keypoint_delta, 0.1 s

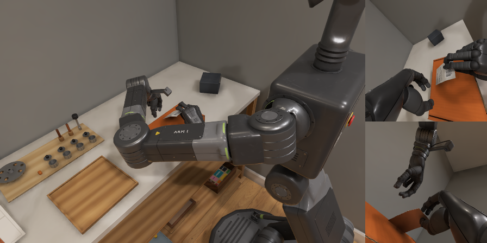R -41 670 871, -44 28 85, -26 -95 18, 12, tips 15 32 124, 23 60 126, 7 60 125, -10 41 59, -22 40 53. L -145 655 851, 0 100 1, -18 1 -98, 29, tips 15 -25 124, 24 -69 126, 6 -69 125, -10 -40 66, -22 -39 60. Base. Camera 1639, -3 64 76, 100 5 0

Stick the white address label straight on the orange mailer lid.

R499498500503513498497489503t500491500i500504500m500504501r500499505l501498502 L500500500499500495501500504t500500500i500500500m500500500r500500501l500501500 B500500500
